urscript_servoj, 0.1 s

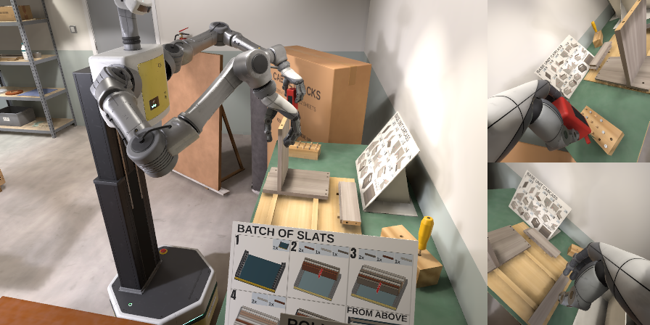R joints 52 56 -23 112 66 -100 40, 648 -293 1105, -17 1 -98, 97 17 -17, 32, tips 15 26 135, 25 75 135, 6 75 136, -11 75 132. L joints 66 91 -76 113 86 -37 13, 628 417 1013, 2 0 -100, -88 47 -1, 35, tips 14 -25 134, 23 -76 136, 5 -76 135, -11 -69 131. Torso joints 858. Base. Camera 764 -1235 1509, -21 87 -45, 98 22 -3
servoj([0.9039, 0.9695, -0.4013, 1.9549, 1.1469, -1.7471, 0.7041]) # right
rq_move(175) # right
set_thumb([0.015, 0.026, 0.135]) # right
set_index([0.025, 0.075, 0.135]) # right
set_middle([0.006, 0.075, 0.136]) # right
set_ring([-0.011, 0.075, 0.132]) # right
servoj([1.1603, 1.5942, -1.3221, 1.9744, 1.5023, -0.6435, 0.2221]) # left
rq_move(169) # left
set_thumb([0.014, -0.025, 0.134]) # left
set_index([0.023, -0.076, 0.136]) # left
set_middle([0.005, -0.076, 0.135]) # left
set_ring([-0.011, -0.069, 0.131]) # left
set_torso([0.858])
set_base([0.000, 0.000, 0.0000])

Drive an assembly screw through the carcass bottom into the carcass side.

servoj([0.9037, 0.9694, -0.4017, 1.9540, 1.1463, -1.7465, 0.7032]) # right
set_index([0.025, 0.076, 0.136]) # right
set_middle([0.007, 0.075, 0.136]) # right
set_ring([-0.011, 0.076, 0.132]) # right
servoj([1.1533, 1.6133, -1.3074, 1.9601, 1.6535, -0.6503, 0.0190]) # left
rq_move(205) # left
set_thumb([0.016, -0.075, 0.110]) # left
set_index([0.022, -0.042, 0.122]) # left
set_middle([0.006, -0.056, 0.128]) # left
